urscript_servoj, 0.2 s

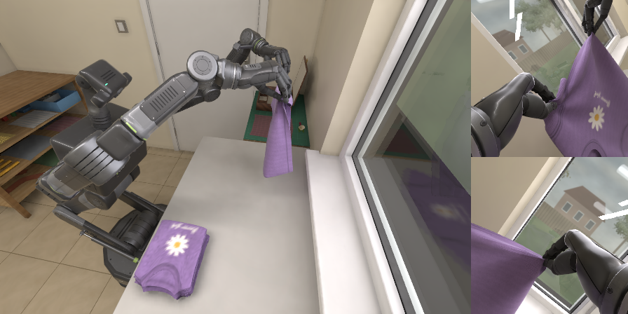R joints 139 8 -88 54 -106 48 -141, 695 55 497, 62 26 -74, 69 29 67, 0, tips 14 39 125, 21 49 125, 5 51 127, -12 46 122, -27 49 110. L joints 114 44 -36 54 90 -76 -25, 661 351 438, 50 -35 -79, -65 46 -61, 0, tips 18 -38 124, 22 -52 126, 7 -48 124, -12 -47 122, -28 -49 109. Torso joints 150. Base. Camera 726 -498 749, -21 72 -66, 96 28 1
servoj([2.4290, 0.1329, -1.5331, 0.9455, -1.8444, 0.8307, -2.4596]) # right
rq_move(255) # right
set_thumb([0.014, 0.039, 0.125]) # right
set_index([0.021, 0.049, 0.125]) # right
set_middle([0.005, 0.051, 0.127]) # right
set_ring([-0.012, 0.046, 0.122]) # right
set_little([-0.027, 0.049, 0.110]) # right
servoj([1.9830, 0.7645, -0.6289, 0.9447, 1.5725, -1.3287, -0.4331]) # left
rq_move(255) # left
set_thumb([0.018, -0.038, 0.124]) # left
set_index([0.022, -0.052, 0.126]) # left
set_middle([0.007, -0.048, 0.124]) # left
set_ring([-0.012, -0.047, 0.122]) # left
set_little([-0.028, -0.049, 0.109]) # left
set_torso([0.150])
set_base([0.000, 0.000, 0.0000])

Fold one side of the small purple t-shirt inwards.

servoj([2.4306, 0.1253, -1.5339, 0.9407, -1.8457, 0.8319, -2.4583]) # right
set_thumb([0.022, 0.084, 0.097]) # right
set_index([0.018, 0.023, 0.110]) # right
set_middle([0.005, 0.035, 0.118]) # right
servoj([1.9815, 0.7684, -0.6257, 0.9412, 1.5765, -1.3307, -0.4389]) # left
set_thumb([0.022, -0.081, 0.098]) # left
set_index([0.018, -0.024, 0.112]) # left
set_middle([0.005, -0.037, 0.118]) # left
set_base([-0.001, 0.005, 0.0125])
